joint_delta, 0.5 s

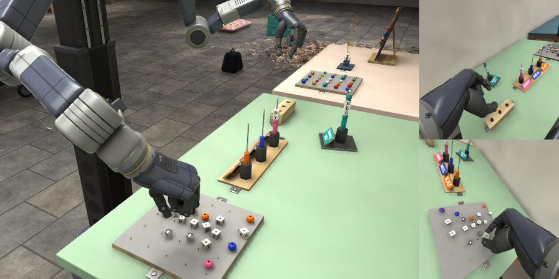R joints 64 52 -69 51 85 -68 -65, 515 -390 79, -9 10 -99, 76 65 0, 4, tips 15 32 125, 16 57 126, 6 44 72, -9 40 64, -21 39 58. L joints 68 24 -35 95 62 -92 -31, 451 301 205, 1 -41 -91, -93 33 -15, 18, tips 15 -23 124, 15 -71 126, 6 -43 74, -10 -40 66, -21 -39 59. Torso joints 705. Base. Camera 824 -792 487, -45 76 -47, 86 51 0

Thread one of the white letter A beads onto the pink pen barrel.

R541488434778381533844496t501503499i501497500m500500500r500500500l500500500 L499502500501501499503499t500500500i500501499m500500500r500500500l500500500 T499 B500500500
